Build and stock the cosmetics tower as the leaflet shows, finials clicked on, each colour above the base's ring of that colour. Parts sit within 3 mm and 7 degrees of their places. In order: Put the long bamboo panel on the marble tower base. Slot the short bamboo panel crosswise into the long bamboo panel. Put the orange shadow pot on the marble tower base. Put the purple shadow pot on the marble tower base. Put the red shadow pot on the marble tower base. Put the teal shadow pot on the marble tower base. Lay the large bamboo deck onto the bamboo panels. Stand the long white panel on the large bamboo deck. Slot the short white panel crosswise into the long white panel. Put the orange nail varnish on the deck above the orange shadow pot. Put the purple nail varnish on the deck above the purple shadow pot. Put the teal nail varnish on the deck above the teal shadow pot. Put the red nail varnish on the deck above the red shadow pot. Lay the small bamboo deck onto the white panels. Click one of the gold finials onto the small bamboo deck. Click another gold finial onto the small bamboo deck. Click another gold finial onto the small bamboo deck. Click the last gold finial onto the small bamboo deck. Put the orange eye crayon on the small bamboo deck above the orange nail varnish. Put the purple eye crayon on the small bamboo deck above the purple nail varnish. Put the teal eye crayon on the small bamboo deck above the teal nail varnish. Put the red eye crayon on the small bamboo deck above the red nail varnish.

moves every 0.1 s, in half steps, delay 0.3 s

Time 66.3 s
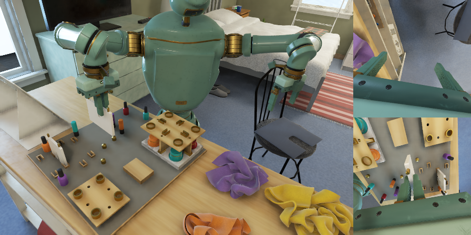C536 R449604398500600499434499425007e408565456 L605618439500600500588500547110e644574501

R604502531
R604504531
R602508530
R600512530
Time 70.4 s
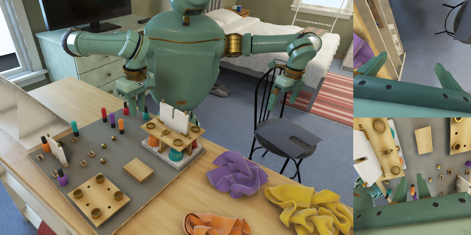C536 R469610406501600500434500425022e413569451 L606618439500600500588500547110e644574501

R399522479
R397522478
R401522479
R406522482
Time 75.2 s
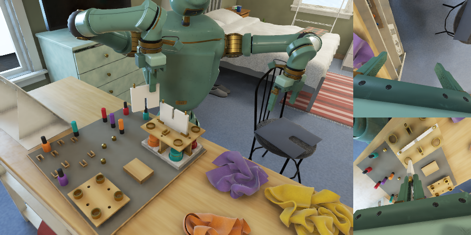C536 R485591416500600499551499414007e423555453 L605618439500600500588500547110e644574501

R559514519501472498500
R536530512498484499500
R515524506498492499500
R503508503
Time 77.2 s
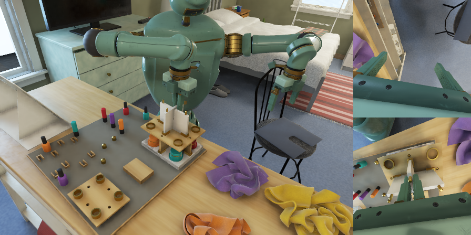C536 R505615422501600500575499434007e436566444 L606618439500600500588500547110e644574501

hold
R500500500500500500515
hold
hold
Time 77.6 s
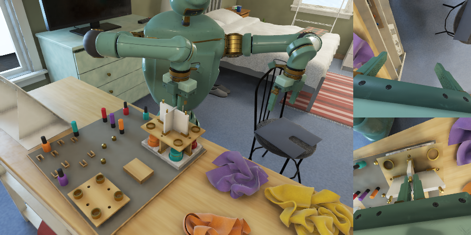C536 R505616422501600499575499434007e436566443 L606618439500600500588500547110e644574501

hold
R499488502
R499468502
R489448500500504500508
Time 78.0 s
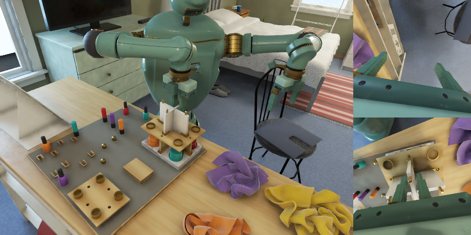C536 R505616421501600499575499434022e436566443 L606619439500600500588500547110e644574501

R470436499500510500500e485468516
R442444494499520502500e462476519
R415468492500530504500
R399492489500534506500
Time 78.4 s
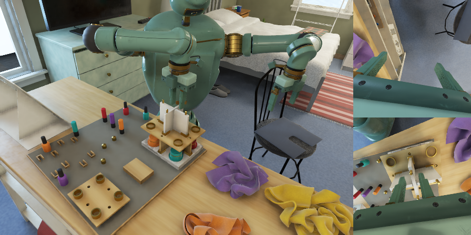C536 R504608421501600499574499432030e436563445 L606618439500600500588500547110e644574501

R394512490500536506500
R392522489500538506500
R392528489499538508500
R394530490499536508500
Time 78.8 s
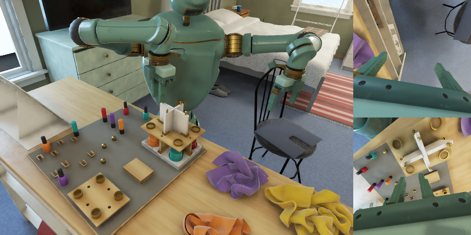C536 R485603419498600499557501418030e424560450 L605618439500600500588500547110e644574501

R396532490501536507500
R394532490501536507500
R395532488499536508500
R395530488499536508500
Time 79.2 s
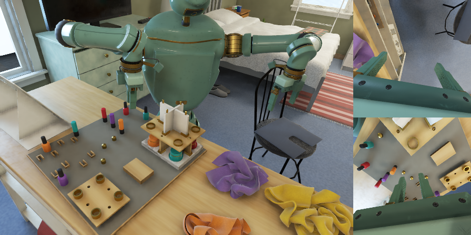C536 R462609417493600500533502405030e409563457 L606618439500600500588500547110e644574501

R394530490500538506500
R396532490500536506500
R396532490499536508500
R395532488499536508500
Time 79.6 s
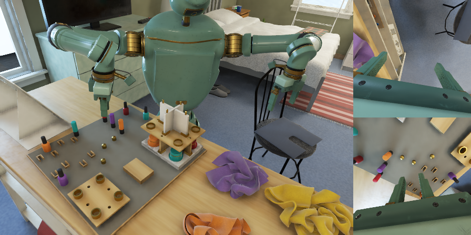C536 R440616414489599503505504400030e397568464 L606618439500600500588500547110e644574501

R395530488497536507500
R396532490498536506500
R396534490500536506500
R400534490499534508500
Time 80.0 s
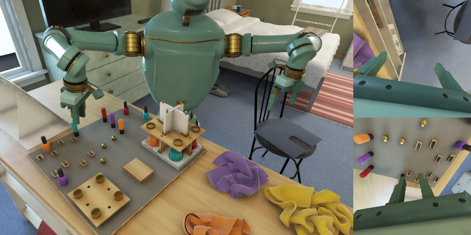C536 R417623412487599506478503402030e390573471 L606618439500600500588500547110e644574501

R407534491499532508500
R421534492500528506500
R445532493499520504500
R469522496499510504500
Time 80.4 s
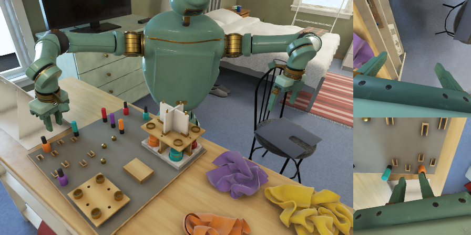C536 R396631410485598510453501412030e386577475 L605618439500600500588500547110e644574501

R487510499
hold
hold
R500512500
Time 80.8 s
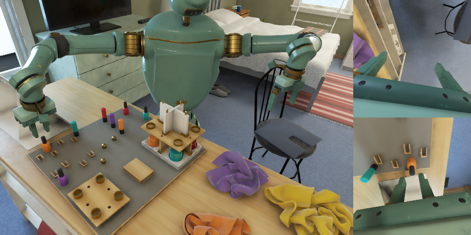C536 R385637409484598512442500418030e386580474 L605618439500600500588500547110e644574501

R500526500
R500536500
R502538501
R502526501
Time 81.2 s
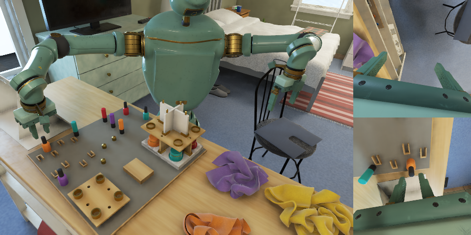C536 R385639409483598511443500418030e386581474 L606618439500600500588500547110e644574501

R500512500498500499470
hold
R499502502
hold
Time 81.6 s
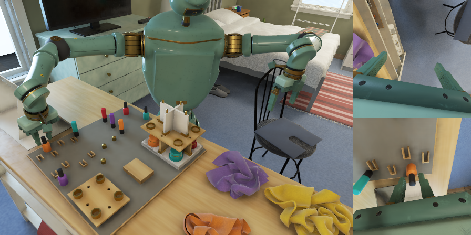C536 R385645408483598511443500418030e386584474 L605618439500600500588500547110e644574501

hold
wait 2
R499480502
R506460502
R535444505
